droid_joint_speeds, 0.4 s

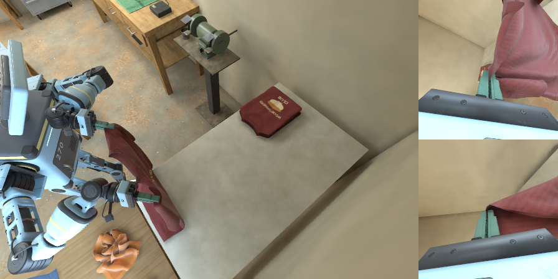R joints 115 62 -81 102 -149 63 -38, 651 -409 496, 94 -25 -22, -27 -16 -95, 2. L joints 116 2 -71 113 34 -107 7, 460 -80 499, 93 -16 -34, -37 -21 -91, 2. Torso joints 482. Base. Camera 868 -597 1215, -1 48 -88, 99 -12 -7

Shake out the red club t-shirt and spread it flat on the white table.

[0.00, 0.00, 0.00, 0.00, 0.00, 0.00, 0.00, 1.00, 0.00, -0.01, 0.00, -0.01, 0.00, 0.00, 0.00, 1.00, 0.000, 0.000, 0.001, 0.000]
